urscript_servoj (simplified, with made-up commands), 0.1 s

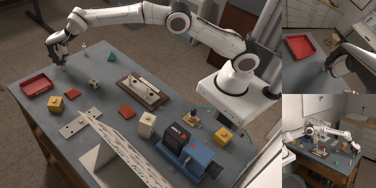R joints 43 59 44 -25 49 8, 692 -594 53, 0 1 -100, 55 -83 0, 3, tips 22 56 176, 34 78 178, 9 81 178, -14 57 91, -30 56 81. Torso joints 429. Camera 964 373 849, -44 -52 -73, -80 60 6
servoj([0.7420, 1.0249, 0.7701, -0.4352, 0.8468, 0.1363])
rq_move(250)
set_thumb([0.022, 0.056, 0.176])
set_index([0.034, 0.078, 0.178])
set_middle([0.009, 0.081, 0.178])
set_ring([-0.014, 0.057, 0.091])
set_little([-0.030, 0.056, 0.081])
set_torso([0.429])

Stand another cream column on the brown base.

servoj([0.7369, 0.9936, 0.7955, -0.4640, 0.8632, 0.1735])
rq_move(255)
set_thumb([0.022, 0.069, 0.172])
set_index([0.032, 0.071, 0.176])
set_middle([0.008, 0.075, 0.175])
set_ring([-0.014, 0.057, 0.087])
set_little([-0.029, 0.057, 0.078])
